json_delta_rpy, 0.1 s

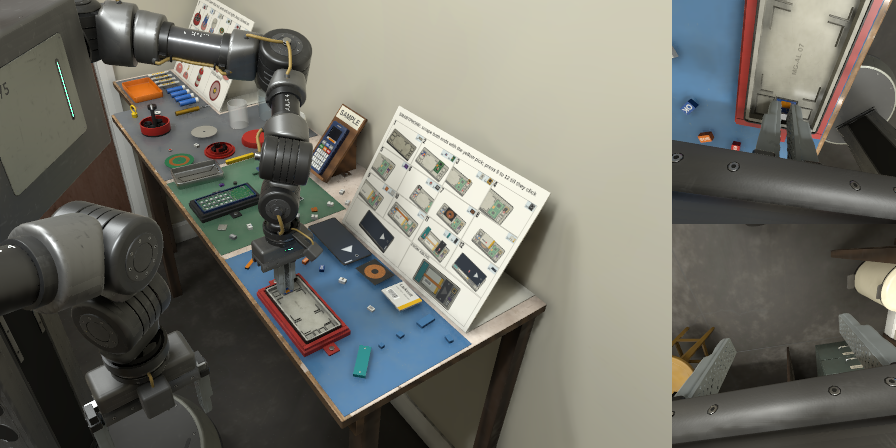R 400 -330 178, 0 0 -100, 73 68 0, 110. L 466 101 29, 0 0 -100, -76 -65 0, 8. Base. Camera 666 -714 797, -10 80 -60, 99 12 0

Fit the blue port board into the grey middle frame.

{"left": {"grip": 0.13}}
